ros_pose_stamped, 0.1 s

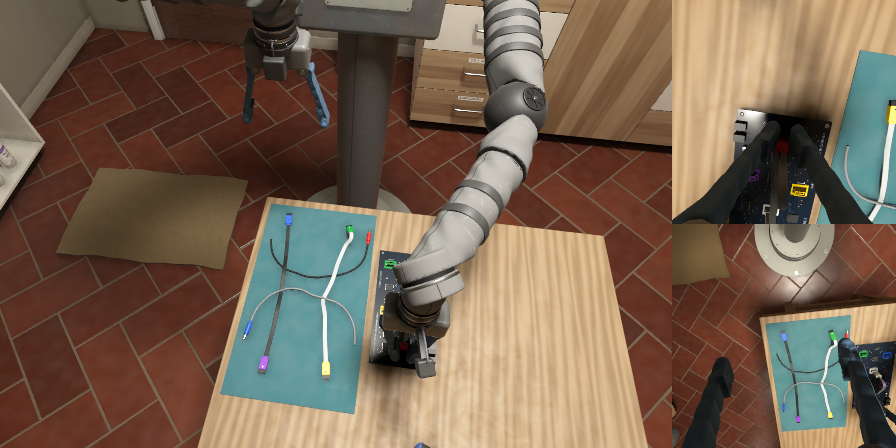R 399 -115 259, 0 0 -100, -6 100 0, 124. L 723 145 31, 10 0 -100, -2 -100 0, 12. Camera 996 59 843, -54 -7 -84, -14 99 0
right_pose: {position: {x: 0.3994, y: -0.1150, z: 0.2585}, orientation: {x: 0.030, y: -1.000, z: -0.001, w: 0.000}}
right_gripper: {position: 0.1240}
left_pose: {position: {x: 0.7226, y: 0.1452, z: 0.0311}, orientation: {x: 0.999, y: -0.009, z: 0.050, w: 0.000}}
left_gripper: {position: 0.0119}

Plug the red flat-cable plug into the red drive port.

right_pose: {position: {x: 0.3997, y: -0.1149, z: 0.2585}, orientation: {x: 0.030, y: -1.000, z: -0.001, w: 0.000}}
left_pose: {position: {x: 0.7216, y: 0.1451, z: 0.0326}, orientation: {x: 0.999, y: -0.008, z: 0.048, w: 0.000}}
left_gripper: {position: 0.0004}
